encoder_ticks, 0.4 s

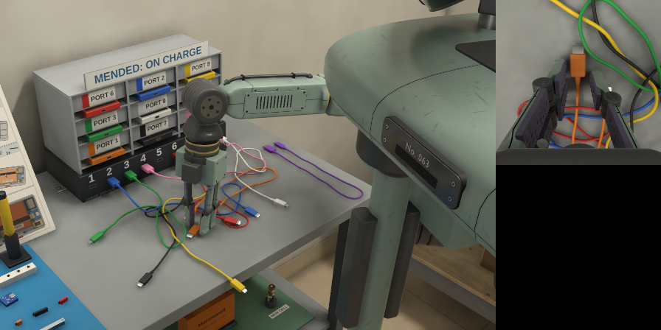R joints 28 90 -82 122 99 -91 -41, 548 244 21, -9 9 -99, 70 71 0, 26. Torso joints 618. Base. Camera -392 490 737, 80 -29 -52, -33 -94 2
2362,3074,1111,3432,3171,1011,1586,26,618,0,0,2048

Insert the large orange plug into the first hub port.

2362,3073,1110,3433,3170,1012,1586,0,618,0,0,2048
